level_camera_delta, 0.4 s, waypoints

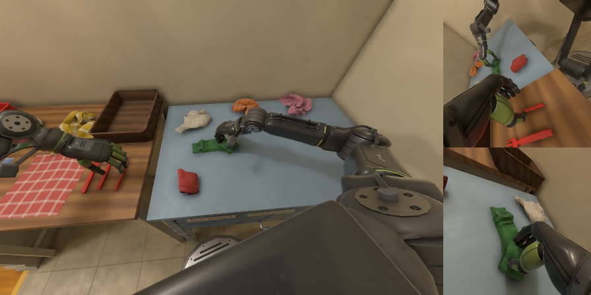R 13 525 430, -3 100 2, -77 -4 63, 38, tips 15 20 124, 21 73 126, 4 73 126, -13 74 122, -28 75 109. L -359 441 247, 0 100 -1, -99 0 -16, 44, tips 15 -17 124, 21 -76 126, 4 -76 125, -13 -77 122, -28 -79 109. Base. Head -22 52. Camera 1375, 0 79 61, 100 0 0

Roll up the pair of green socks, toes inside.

R497506503502500502500t500500500i500500500m500500500r500500500l500500500 L500500500500500500501t499500500i500500500m500500500r500500500 B500500500 E501500
